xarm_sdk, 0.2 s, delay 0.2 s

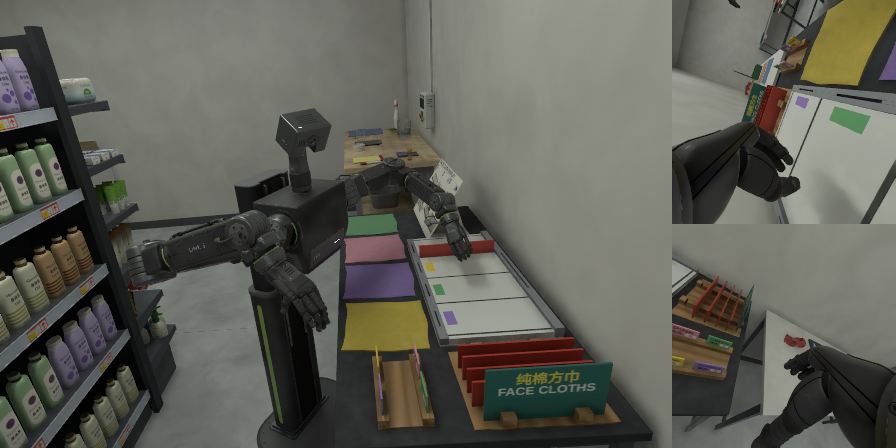R 358 -441 317, 0 0 -100, 100 0 0, 81, tips 13 -10 103, 18 89 104, 3 90 105, -11 90 102, -24 88 86. L 462 290 122, 42 7 -91, -32 95 -7, 15, tips 13 -25 105, 18 -53 106, 3 -53 105, -11 -53 102, -24 -55 92. Base. Camera 820 -987 782, -52 77 -37, 85 52 -10
right.set_servo_cartesian([358.3, -440.7, 317.0, -179.9, 0.0, 90.0])
right.set_gripper_position(850)
right.move_thumb(12.5, -10.3, 103.3)
right.move_index(17.8, 89.0, 104.3)
right.move_middle(3.3, 89.6, 105.3)
right.move_ring(-10.6, 89.9, 102.2)
right.move_little(-23.7, 87.8, 85.8)
left.set_servo_cartesian([461.9, 289.7, 121.9, -175.3, 24.7, -159.5])
left.set_gripper_position(156)
left.move_thumb(12.7, -25.5, 104.9)
left.move_index(17.9, -52.8, 105.5)
left.move_middle(3.0, -52.9, 105.2)
left.move_ring(-10.7, -53.3, 102.1)
left.move_little(-23.6, -55.1, 91.6)
base.move(0.0, 0.0, 0.0)

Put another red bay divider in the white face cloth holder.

right.set_servo_cartesian([358.4, -440.9, 316.9, -179.9, 0.0, 90.0])
left.set_servo_cartesian([503.7, 200.4, 121.7, -176.2, 25.7, -159.3])
left.move_thumb(12.7, -26.0, 104.6)
left.move_index(17.9, -53.0, 105.6)
left.move_middle(3.0, -52.9, 104.9)
left.move_ring(-10.7, -53.2, 102.1)
left.move_little(-23.5, -55.0, 91.6)
base.move(-0.1, -0.2, 0.0)
